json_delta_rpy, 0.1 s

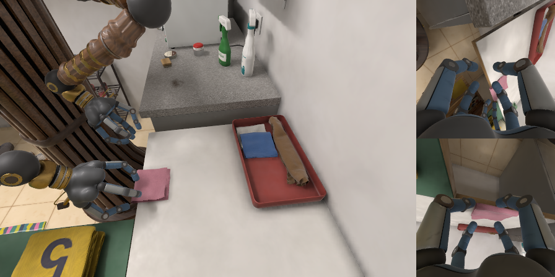R 464 -261 852, 51 37 -78, -8 92 38, 71, tips 0 -45 179, 45 0 179, 0 45 179, -45 0 179. L 338 -52 884, 66 6 -75, 47 75 47, 54, tips 0 37 179, 37 0 178, 0 -37 179, -37 0 178. Base. Camera 834 -444 1419, -26 62 -74, 94 33 -5

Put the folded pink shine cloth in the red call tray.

{"right": {"position": {"x": -2.4, "y": 1.3, "z": -2.3}, "rotation": {"roll": 1.8, "pitch": -0.3, "yaw": -2.9}}}
